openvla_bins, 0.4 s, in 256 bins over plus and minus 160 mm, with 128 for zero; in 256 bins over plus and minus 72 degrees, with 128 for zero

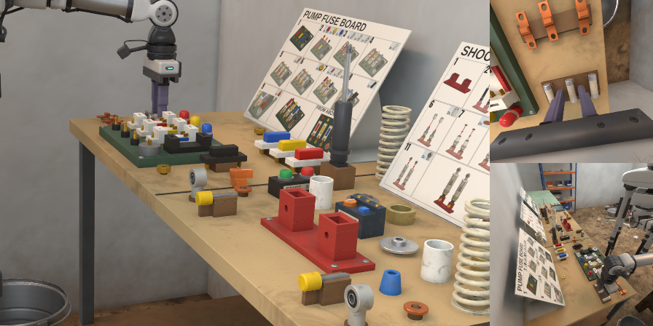R -196 -122 1874, -6 96 27, -43 -27 86, 26. Base. Camera 1208, 6 -96 -28

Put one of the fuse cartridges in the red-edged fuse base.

128 133 130 128 128 128 1 128 128 128
